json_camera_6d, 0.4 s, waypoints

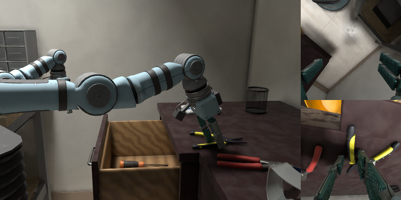R 185 109 742, 39 83 39, -27 -30 91, 32. L -389 45 1150, -1 97 25, -77 -17 62, 120. Camera 554, 1 -97 -25
{"right": {"position": [0.185, 0.109, 0.742], "rotation": [-0.878, 0.466, -0.106, -0.271, -0.304, 0.913], "gripper": 0.032}, "left": {"position": [-0.389, 0.045, 1.150], "rotation": [-0.641, 0.189, -0.744, -0.768, -0.168, 0.619], "gripper": 0.120}}

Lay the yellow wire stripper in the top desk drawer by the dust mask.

{"right": {"position": [0.185, 0.109, 0.742], "rotation": [-0.878, 0.467, -0.105, -0.271, -0.304, 0.913], "gripper": 0.007}, "left": {"position": [-0.389, 0.045, 1.149], "rotation": [-0.641, 0.188, -0.744, -0.768, -0.168, 0.619], "gripper": 0.120}}
